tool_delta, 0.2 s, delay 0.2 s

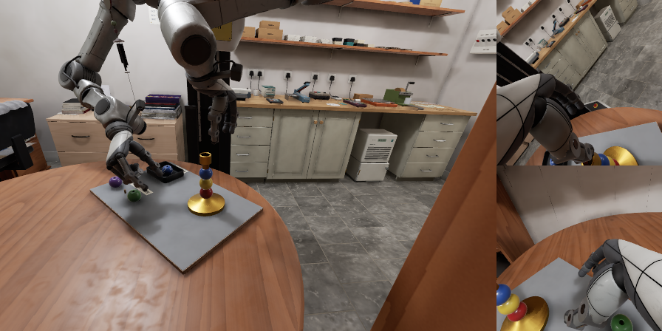R -232 293 508, 72 69 -11, -15 1 -99, 40, tips 12 12 134, 16 90 136, 7 47 80, -11 44 71. L -53 172 543, -1 100 8, -31 8 -95, 60, tips 12 -13 134, 26 -89 135, 7 -89 135, -11 -44 71. Base. Camera 392, 3 43 90, 100 -6 0

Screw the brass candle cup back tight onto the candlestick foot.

R457538419493498506499t500499500i499500500m500500500r500500499 L532473490507493413500t500500500i500500500m500500500r500500499 B500500500
